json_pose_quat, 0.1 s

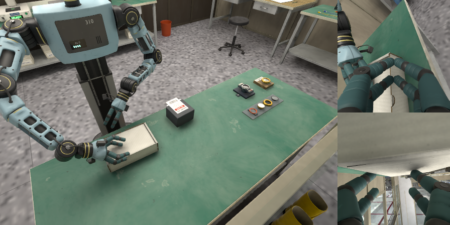R 545 -39 88, 8 86 -50, -99 14 8, 59, tips 18 -38 131, 19 37 131, -19 37 131, -19 -37 131. L 381 -48 99, 44 -73 -53, -71 8 -70, 0, tips 18 7 130, 19 -6 131, -19 -7 130, -19 7 130. Base. Camera 1033 -84 752, -62 35 -70, 50 86 -1
{"right": {"position": [0.545, -0.039, 0.088], "rotation": [0.356, -0.552, 0.666, 0.353], "gripper": 0.059, "thumb": [0.018, -0.038, 0.131], "index": [0.019, 0.037, 0.131], "middle": [-0.019, 0.037, 0.131], "ring": [-0.019, -0.037, 0.131]}, "left": {"position": [0.381, -0.048, 0.099], "rotation": [0.017, 0.475, -0.735, 0.484], "gripper": 0.000, "thumb": [0.018, 0.007, 0.130], "index": [0.019, -0.006, 0.131], "middle": [-0.019, -0.007, 0.130], "ring": [-0.019, 0.007, 0.130]}, "base": [0.000, 0.000, 0.000]}

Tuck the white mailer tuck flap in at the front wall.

{"right": {"position": [0.539, -0.048, 0.113], "rotation": [0.335, -0.581, 0.666, 0.326], "gripper": 0.047, "thumb": [0.019, -0.038, 0.131], "index": [0.019, 0.026, 0.131], "middle": [-0.019, 0.025, 0.131], "ring": [-0.019, -0.025, 0.131]}, "left": {"position": [0.373, -0.003, 0.096], "rotation": [-0.039, 0.494, -0.720, 0.486], "gripper": 0.017, "thumb": [0.018, 0.020, 0.131], "index": [0.019, -0.019, 0.132], "middle": [-0.019, -0.018, 0.132], "ring": [-0.019, 0.018, 0.131]}}
